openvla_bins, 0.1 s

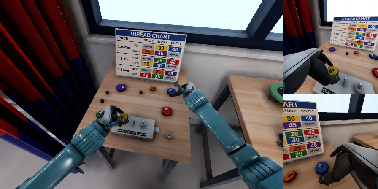R 189 -20 713, -43 11 90, 76 -50 42, 51, tips 15 2 124, 15 91 126, 7 44 74. L -81 94 584, 57 24 79, 50 66 -56, 22, tips 16 -20 124, 15 -70 125, 6 -45 63. Base. Head -4 50. Camera 1331, 0 -64 -77

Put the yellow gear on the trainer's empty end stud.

128 128 128 128 128 128 134 128 128 128 128 128 128 128 128 128 128 129 129 128 128 128 19 128 128 128 128 128 128 128 128 128 128 128 128 128 128
